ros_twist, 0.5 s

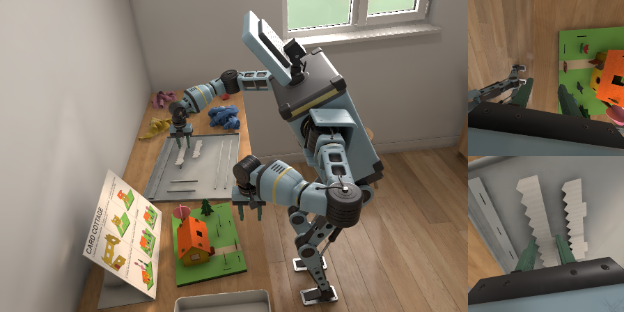R 639 -290 44, 1 0 -100, -99 11 -1, 38. L 340 393 154, 2 -2 -100, 99 -14 2, 50. Base. Camera 350 1296 1036, 2 -82 -57, -99 4 -10

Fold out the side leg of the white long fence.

right_twist: {linear: {x: -0.035, y: 0.133, z: 0.087}, angular: {x: 0.38, y: -0.44, z: 0.63}}
right_gripper: {position: 0.000}
left_twist: {linear: {x: 0.058, y: -0.176, z: 0.014}, angular: {x: -0.19, y: -0.16, z: -0.93}}
left_gripper: {position: 0.050}
cmd_vel: {linear: {x: 0.000, y: 0.000}, angular: {z: 0.000}}
